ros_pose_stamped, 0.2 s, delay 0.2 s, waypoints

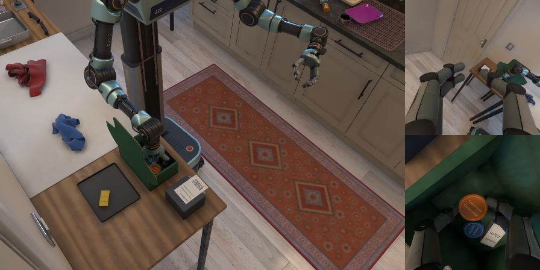R 420 -383 31, 8 -6 -99, -57 -82 1, 47, tips 0 -32 146, 12 32 146, -12 32 147. L 675 188 344, 33 -92 -22, -82 -39 42, 28, tips 0 23 145, 12 -22 147, -12 -22 147. Base. Camera 1044 -842 1281, -39 47 -80, 72 69 5
right_pose: {position: {x: 0.4197, y: -0.3832, z: 0.0315}, orientation: {x: 0.952, y: -0.301, z: 0.047, w: 0.018}}
right_gripper: {position: 0.0469}
right_thumb: {thumb_x: 0.0000, thumb_y: -0.0323, thumb_z: 0.1457}
right_index: {index_x: 0.0115, index_y: 0.0317, index_z: 0.1465}
right_middle: {middle_x: -0.0115, middle_y: 0.0317, middle_z: 0.1466}
left_pose: {position: {x: 0.6754, y: 0.1885, z: 0.3439}, orientation: {x: 0.723, y: -0.298, z: 0.418, w: 0.463}}
left_gripper: {position: 0.0276}
left_thumb: {thumb_x: 0.0000, thumb_y: 0.0230, thumb_z: 0.1453}
left_index: {index_x: 0.0115, index_y: -0.0217, index_z: 0.1466}
left_middle: {middle_x: -0.0115, middle_y: -0.0217, middle_z: 0.1466}
base: {forward: 0.0000, left: 0.0000, turn_left: 0.000}

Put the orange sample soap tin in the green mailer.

right_pose: {position: {x: 0.4194, y: -0.3828, z: 0.0225}, orientation: {x: 0.952, y: -0.301, z: 0.048, w: 0.018}}
right_gripper: {position: 0.0535}
right_thumb: {thumb_x: 0.0000, thumb_y: -0.0364, thumb_z: 0.1459}
right_index: {index_x: 0.0115, index_y: 0.0354, index_z: 0.1467}
right_middle: {middle_x: -0.0115, middle_y: 0.0354, middle_z: 0.1468}
left_pose: {position: {x: 0.6752, y: 0.1880, z: 0.3440}, orientation: {x: 0.722, y: -0.299, z: 0.417, w: 0.464}}
left_gripper: {position: 0.0270}
left_thumb: {thumb_x: 0.0000, thumb_y: 0.0226, thumb_z: 0.1460}
left_index: {index_x: 0.0115, index_y: -0.0218, index_z: 0.1470}
left_middle: {middle_x: -0.0115, middle_y: -0.0218, middle_z: 0.1470}
base: {forward: 0.0000, left: -0.0002, turn_left: 0.001}
